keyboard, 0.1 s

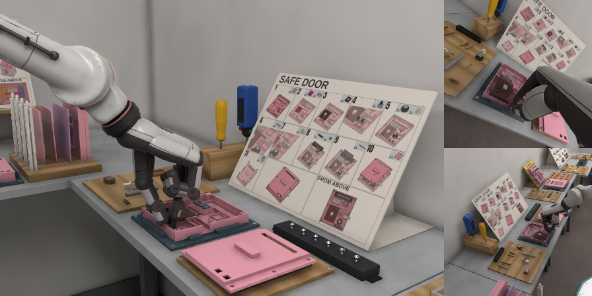R -94 325 798, 3 100 3, 87 -3 48, 0, tips 22 54 176, 23 78 179, 9 62 97, -14 59 86, -31 57 78. Base. Camera 362, 0 25 97, 100 -1 0

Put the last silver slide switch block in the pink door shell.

> thumb 0 -1 0 index 0 2 0
